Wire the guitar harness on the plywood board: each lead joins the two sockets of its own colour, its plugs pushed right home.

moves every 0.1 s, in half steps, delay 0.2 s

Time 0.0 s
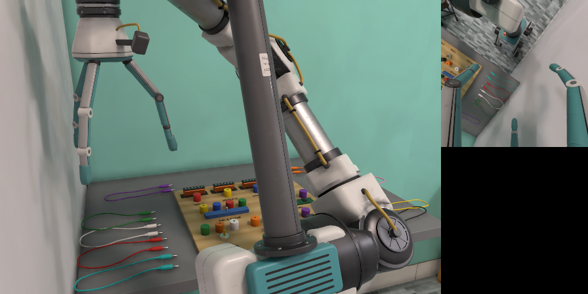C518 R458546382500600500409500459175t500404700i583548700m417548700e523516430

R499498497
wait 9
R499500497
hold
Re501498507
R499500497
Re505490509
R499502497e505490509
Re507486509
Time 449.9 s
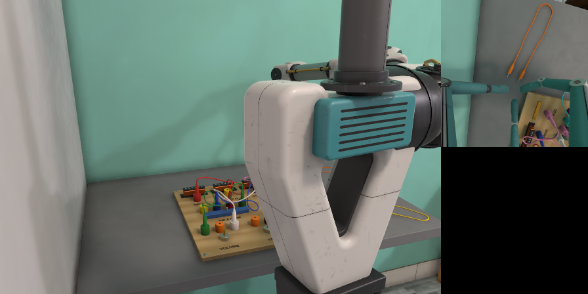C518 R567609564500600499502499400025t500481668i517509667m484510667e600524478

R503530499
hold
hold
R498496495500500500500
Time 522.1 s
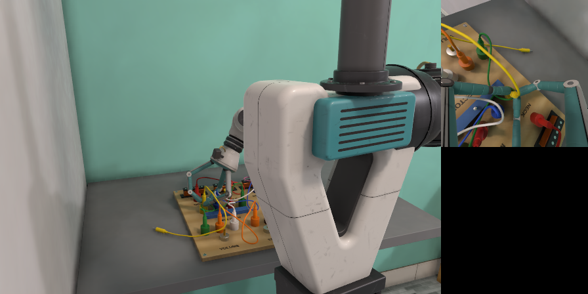C518 R484623477454584470446500584009t500486665i508505665m496508664e604538477

R503482497527500459500
R501480496526500461500m500498499
R501478496526500461500e421448505
R501480496524500462500e418452501
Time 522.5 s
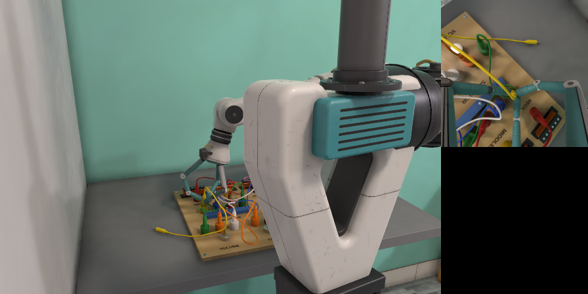C518 R486622478475595484446500584009t500486665i508505665m495508664e594529480

R501482498522500468500t500500501i500499499e427462499
R501484498516502476500e445474497
R501490498510500485500m501499500e467484497
R501494498t500501500m500500501
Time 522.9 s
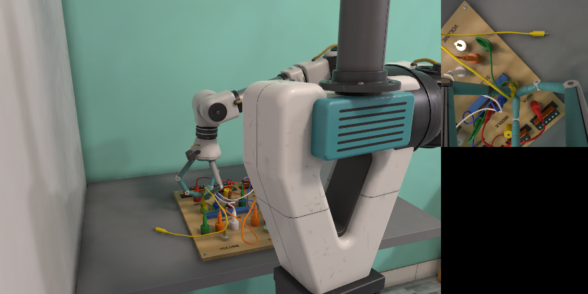C518 R487619478495600497446500584008t500486665i508505664m495507664e580521480

Rt500503500i500501501m500501501
Rt500502500i502502501m497502501
Ri503502502m496502501
Rm496501501
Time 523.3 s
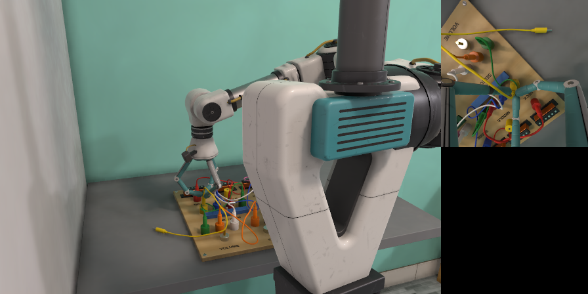C518 R488618479500600500446500584007t500488665i508505664m495507665e576519480

R499496497t500503502i498498502m501496502
R498490495m501496502
Rt500503501i497498501
Rt500498500i501500500m503497500
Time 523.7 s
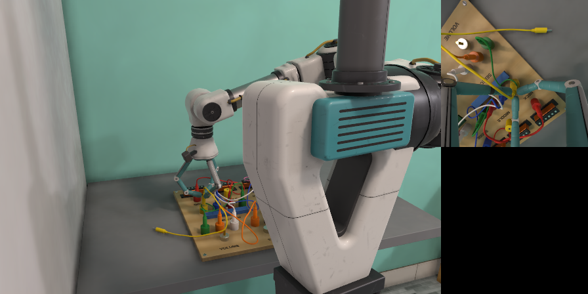C518 R488618479500600500446500584008t500489667i509505667m492506667e576519480

R499498497m504498500
R499500497i501501500m504498500
R499502497t500504498i495497498m504498498
Rt500515491i483491489m514492489
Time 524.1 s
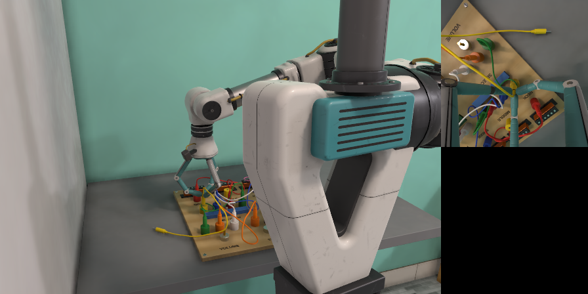C518 R488617478500600500446500584006t500488667i509505667m495503667e576518480

Rt500522484i475485480m523487480
Rt500524482i471483477m527485477
hold
Rt500522484m525485481
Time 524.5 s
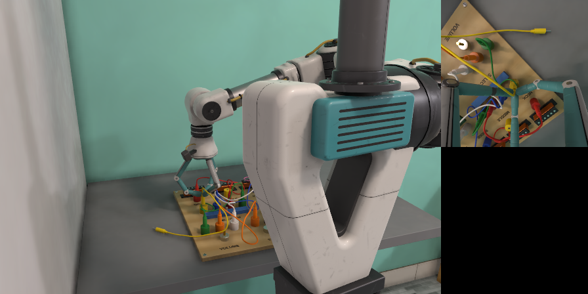C518 R487618479500600500446500584001t500492665i509505667m497502664e576519480

Ri470483476
hold
hold
R503504497
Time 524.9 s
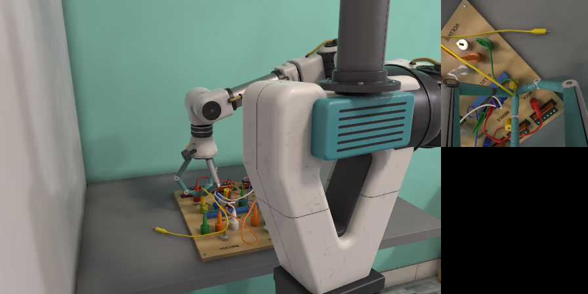C518 R487617479500600500446500584001t500493664i509505667m498503663e576519480

R505508498
R507514499
R509518499
R509522499
R507526499
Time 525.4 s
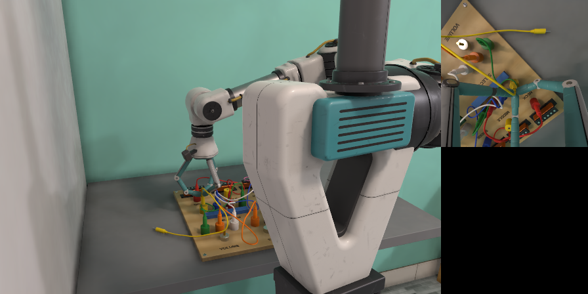C518 R488617479499600500446500584001t500493664i510505667m498503663e576519480

R507530499
R507532499
R507530499
hold
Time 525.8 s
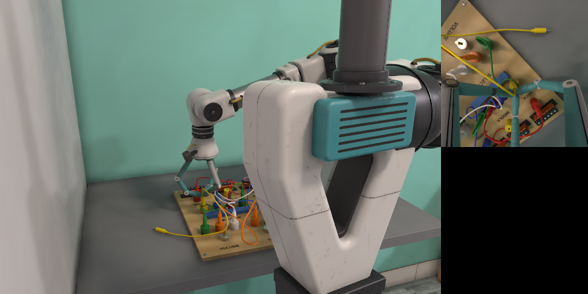C518 R488618479499600500446499584001t500493663i510505666m498503662e577520480

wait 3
R506526496
R508528497
hold
hold
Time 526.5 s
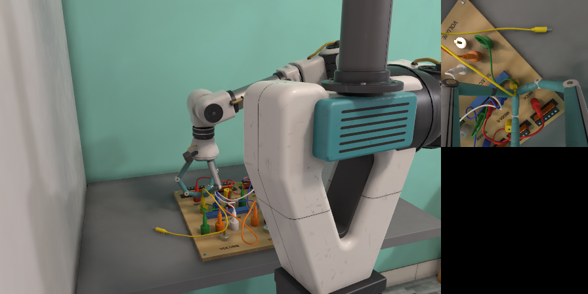C518 R488619479499600500446499584002t500493663i510505666m498503662e577520480

R508528497
hold
hold
R506530496
R507532499
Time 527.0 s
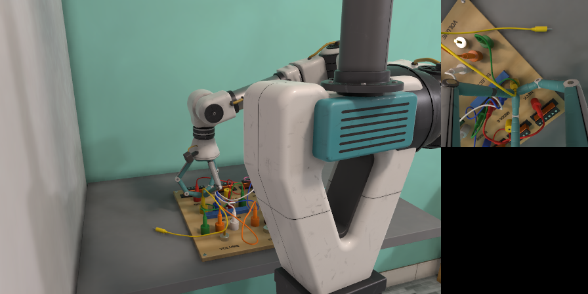C518 R488619479498600500446499584002t500494663i511505665m499503662e577520480

R507534499
R505530493t500516490i473486484m520484486
Ri473489487m517482487
R506526490t500514491
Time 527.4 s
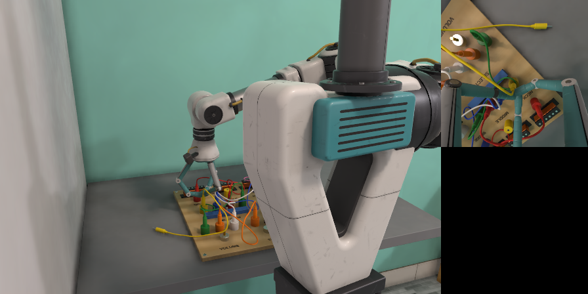C518 R488620480499600500446499584000t500499659i508500660m505506659e577521480

Rt500493508i503506508m493495508
R505526487t500496508m496494508
R508528486
R509530484t500499506m496494506
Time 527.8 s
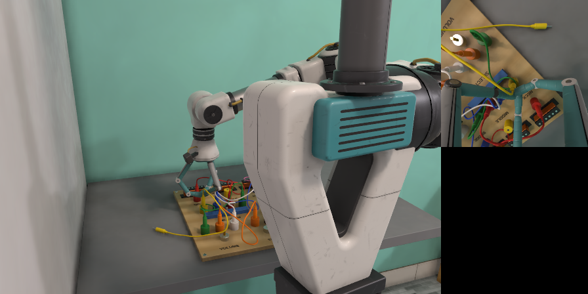C518 R488620480499600500446499584000t500498661i508499661m504506661e577521480

R510530487t500499505
R507530488t500501504i502506506m496493506
Rt500502503m492495506
R504530489
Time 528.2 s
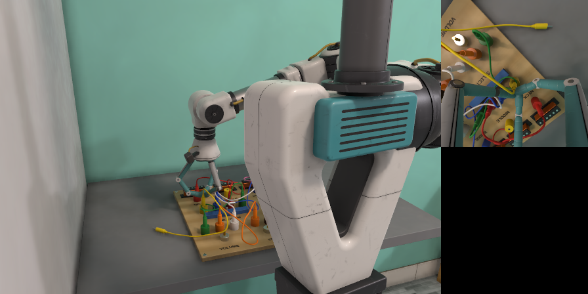C518 R489620480499600500446499584000t500499665i510501662m505507662e577521480

R503530488t500507495i490499499m503488498
Rt500515488i480493491m513482490
Rt500520482i473488485m520478483
Ri474489487m519478485
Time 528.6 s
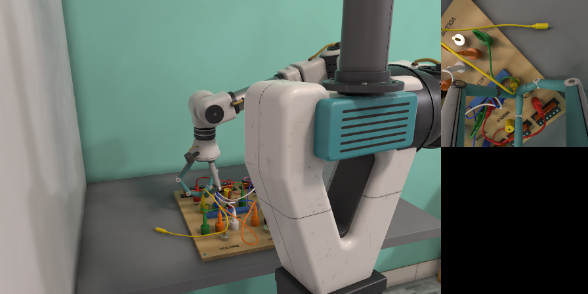C518 R489620480499600500446499584001t500501666i510502662m504508661e577521480

Rt500517487i474491489m516478487
Ri476492491m514478488
hold
R510518487t500511492i480493493m514484490
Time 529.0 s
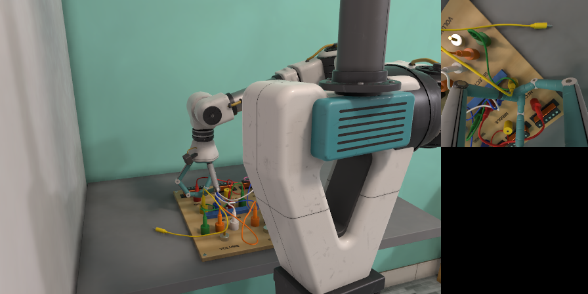C518 R488621481499600500446500584005t500506660i508499657m510508659e576521480

R510510487t500498499i491499501m501492498
R510506487t500481506i504507508m484502506
R508502486t500477507i509510510m476506508
R506500485t500477508i510511510
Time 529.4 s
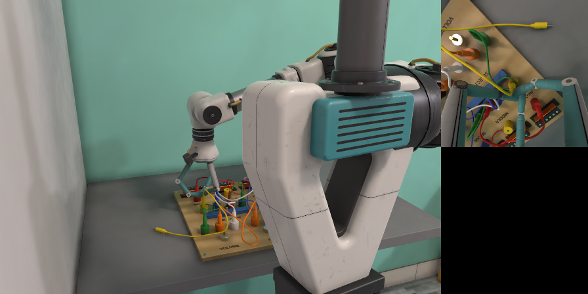C518 R488621481499600499446500584005t500505660i508498658m510509659e577521480

Rt500485506i509510509m486499504
R500504496t500496501i510507509
R500504496i510506509
R500500496t500501500i510505510
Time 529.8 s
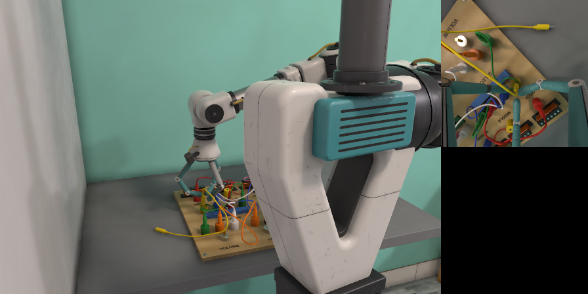C518 R489619479499600500446500584022t500480668i512508662m486511667e577521480

R496492494i511505510
R492484493t500501500i511505510e496486499
R489478491i511505509
R491476494i499499499
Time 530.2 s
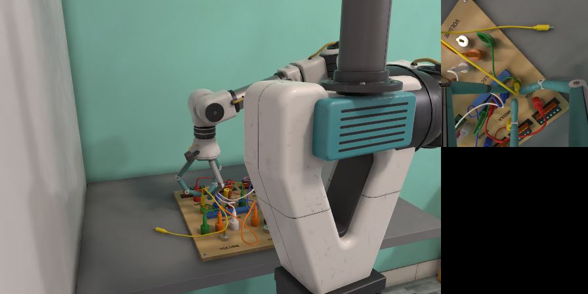C518 R489618479499600500446500584025t500481668i516511668m484509668e577520480

Ri494496495
Ri493496495
R499498497i496497497
hold
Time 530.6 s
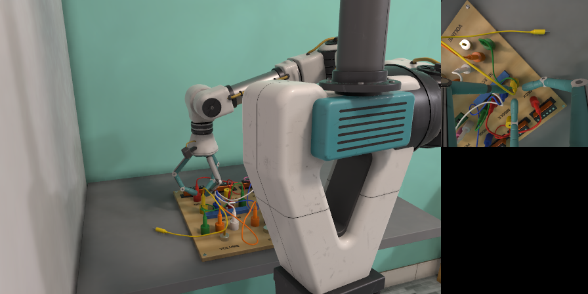C518 R488615479500600500446500584028t500481668i520512671m484509668e576517480

hold
R497514497
R496530499500498500500
R494544498500496500500
R496546500
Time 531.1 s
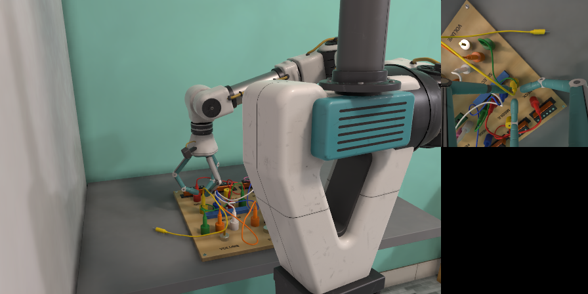C518 R488616479500600500446500584024t500481668i516509668m484509668e576518480

R496538499502496501500
R496532499
R494520498502500501500
R493512497500506500500
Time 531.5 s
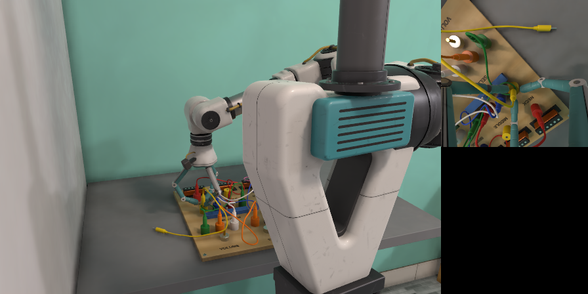C518 R487623479500600500444500583024t500481668i516509668m484509668e574522480

R489504496500512500500
R486502498500518500500
R484500502500526500500e486500498
R484500507500536500500e486498498
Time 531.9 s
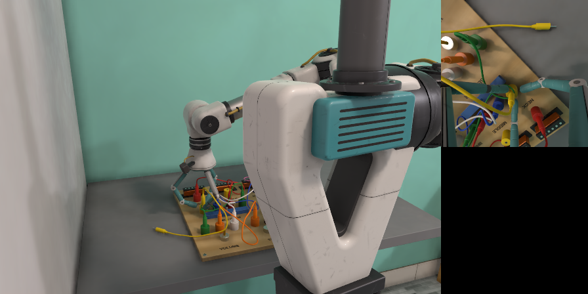C518 R486626479500600500447500585025t500481668i516509668m484509668e573524480

R489498511500544500500t500502499
R492498514500550500500
R496498516500554500500
R499498519500558500500t500503498
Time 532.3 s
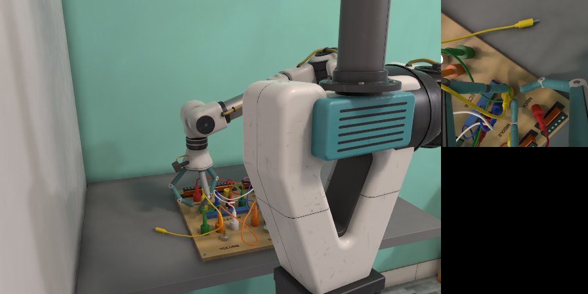C518 R484626479500600500462500593026t500479668i516509668m484509668e571524480

R503498519500558500500t500504498
R508498518500556500500
R509498515502550501500t500504499e508498501
R510498513503544499500
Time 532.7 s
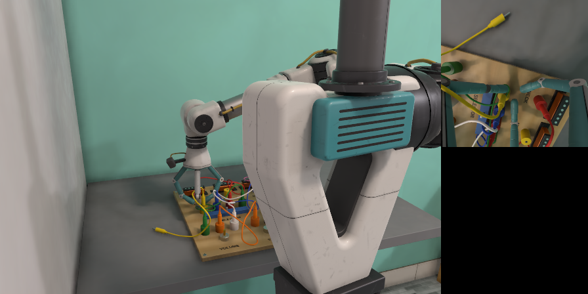C518 R483626482500600499494500600025t500480668i516509668m484509668e571525480

R509492510501532498500
R506490507500520500500
R505490504500510500500t500503499
R502492501
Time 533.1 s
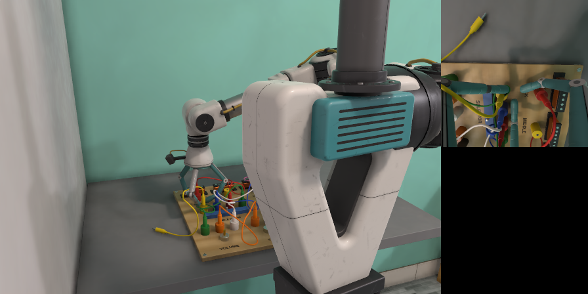C518 R485626484500600500521500598024t500482667i516509668m484509668e572524480

hold
hold
hold
Rt500502499
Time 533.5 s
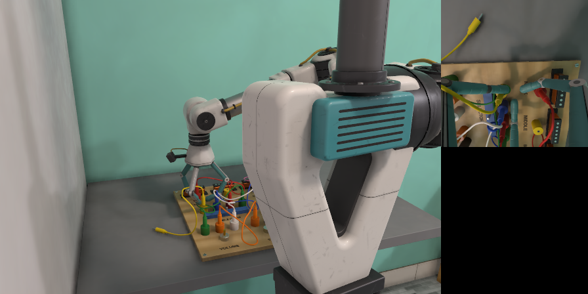C518 R485625485500600500524500597024t500482668i516509668m484509668e573524480

hold
R501496503500502500500t500501499
R504494506500504500500
R505494509500508500500
R506492507500508500500
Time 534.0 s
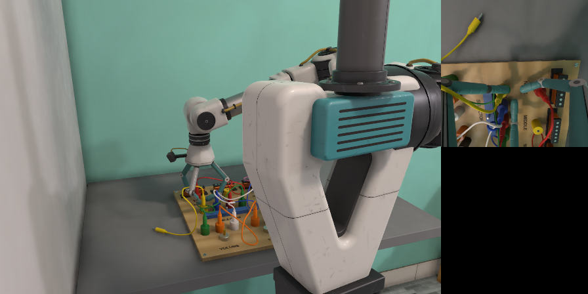C518 R485625485500600500524500597024t500482668i516509668m484509668e573524480

R503490503500508500500
R502486501
R501484498t500503498
R499484497
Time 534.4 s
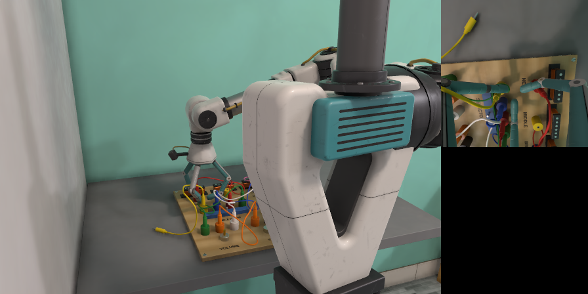C518 R486624486500600500529500596025t500480668i516509668m484509668e574523480

R498484495
R499486493
Rt500500501
Rt500499501
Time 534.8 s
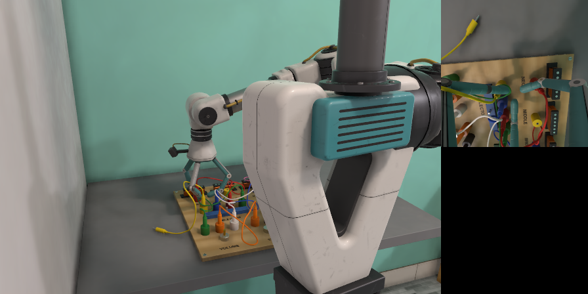C518 R486622486500600500529500596023t500483666i516509668m484509668e575522480

hold
hold
Rt500499500
R496498494500492500500
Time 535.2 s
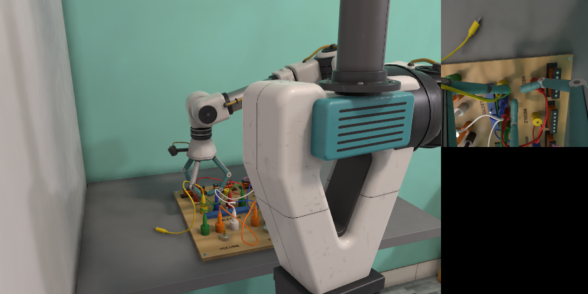C518 R486621486500600500529500596024t500482667i516509668m484509668e575522480

R489496489500480500500
R485496483500464500500
R485494479500450500500e486496498
R489494474501440498500
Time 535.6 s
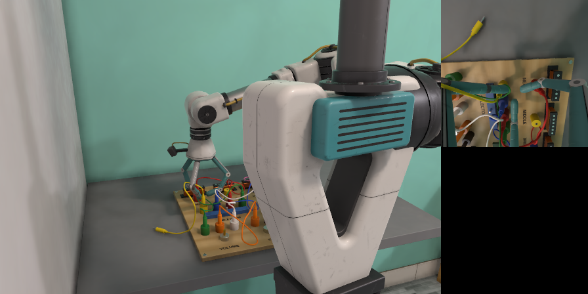C518 R486621485500600500523500597025t500481667i516509668m484509668e574522480

R496492473500436500500
R502490475500436500500
R510488480500438500500
R516488483500442500500
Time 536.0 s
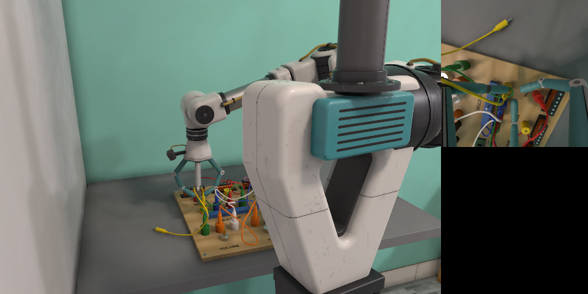C518 R484620481500600500489500599025t500481667i516509668m484509668e572521480

R520486489500446500500e519492501
R519488490500458500500e517490500
hold
R504496495500490500500
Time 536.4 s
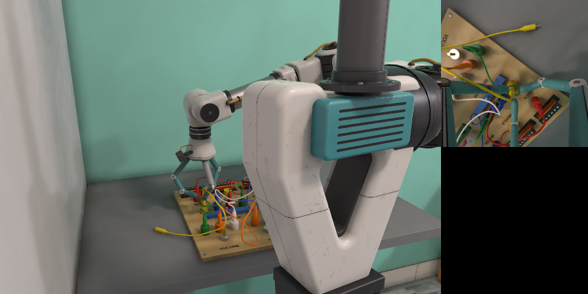C518 R486619479500600500460500591025t500481667i516509668m484509668e575520480

R499498497
hold
hold
hold
hold
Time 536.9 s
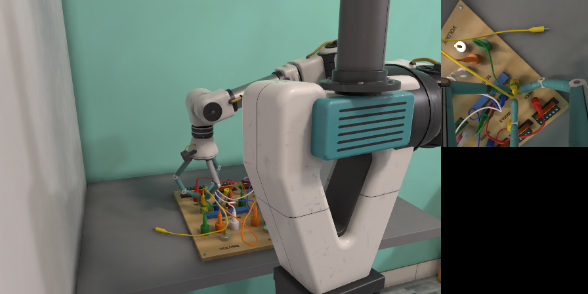C518 R488618479499600500450500587025t500481667i516509668m484509668e576519480

R500496496501500498500
R498494495
R498492495
R497492497
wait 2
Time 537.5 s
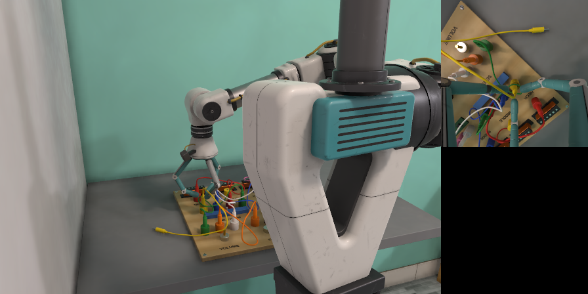C518 R488618478500600500450500587025t500481667i516509668m484509668e576519480

hold
Rt500502500i497498499m503499499
Rt500505500i495497499m505497499
Rm505497500
R499496497t500505500i496498500m504498500
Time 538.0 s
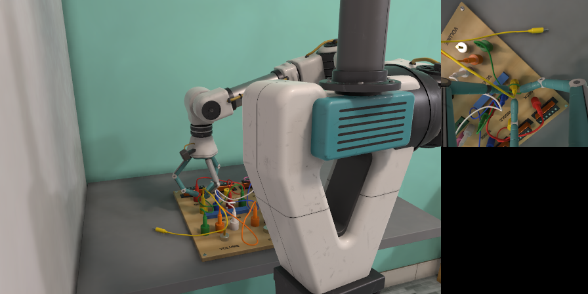C518 R487617478500600500450500587024t500482667i516509668m484509668e576519480

Rt500505500i496498500m504498500
Rt500505500i496498500m504498500
Rt500505500i496498500m504498500
Rt500505500i496498500m504498500
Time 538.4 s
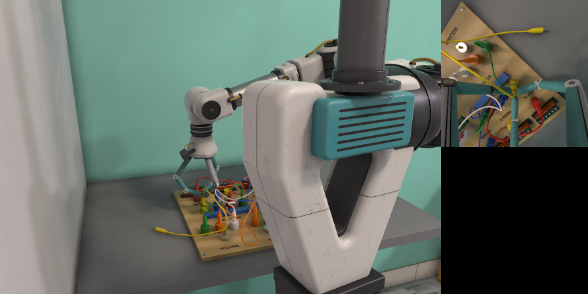C518 R487617478500600500450500587010t500489667i510506667m490506667e576519480

Rt500505500i496498500m504497500
Rt500501500i499499500m501499500
Rt500505497i494496497m505496497
Rm506496496
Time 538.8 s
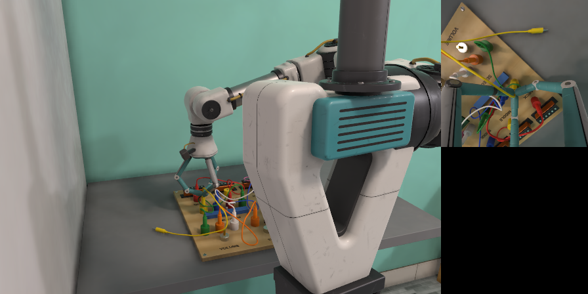C518 R487617478500600500450500587002t500493668i507504668m494504668e576519480

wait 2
R500500496t500506497i493496496m507496496
Rt500506496
R500502496t500507496i492495495m508495495
R499504497i491495494m509494494
Rt500508495i490494494m510494494
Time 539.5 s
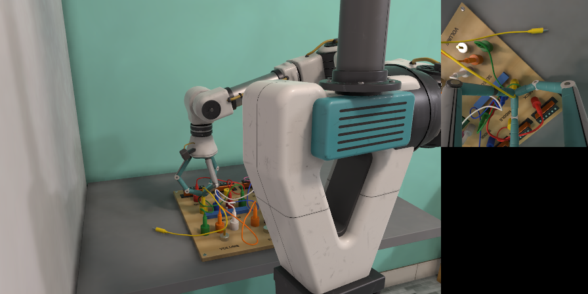C518 R487617478500600500450500587001t500494668i506504668m494504668e576519480

R499504497
Ri489493493m511493493
Rt500509495i488493493m512493493
Rt500510494i487493492m513493492
Ri487492492m513492492
Rt500511493i486492491m514492491
R501506496i485492491m515491491
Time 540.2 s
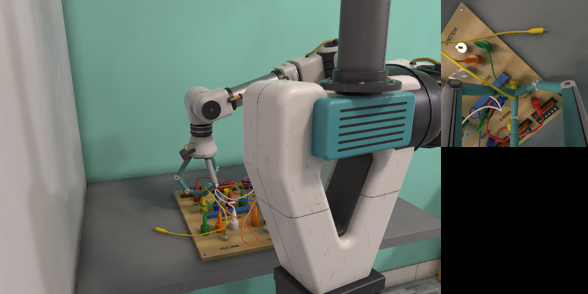C518 R487617478500600500450500587000t500495667i506504667m494504667e575519480

R503510493t500512492i485491490m515491490
R504514491
R506518491t500513492i483490489m517490489
R505522493
R503524493t500513492i482489489m518489489
R503526493t500514491i481489488m519489488
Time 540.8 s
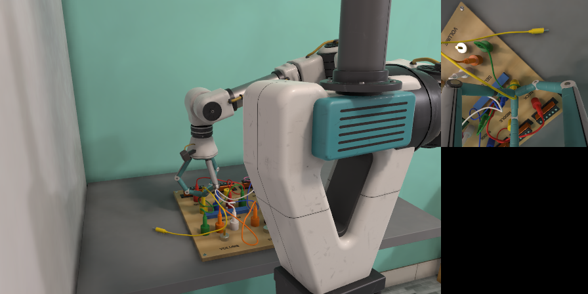C518 R487617478500600501450499587000t500495666i506504667m494504666e576519480

R503530493
Rt500514491i480488488m520488488
Rt500515491i480487487m521487487
hold
